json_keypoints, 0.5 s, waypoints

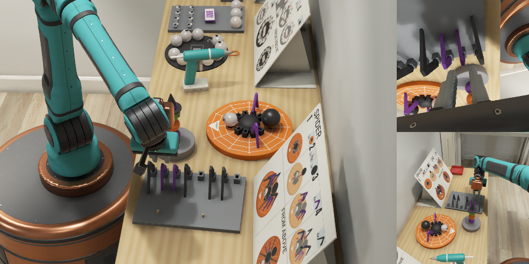R 475 -387 913, -1 44 -90, -100 -3 -1, 20. Camera 798 -1572 2042, -14 75 -65, 99 16 -3
{"arm": {"points": [476.0, -439.5, 1021.0, 495.2, -386.4, 913.2, 455.2, -387.5, 913.0]}}

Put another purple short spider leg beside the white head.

{"arm": {"points": [475.2, -429.2, 976.2, 494.2, -376.3, 868.3, 454.2, -377.4, 868.2]}}
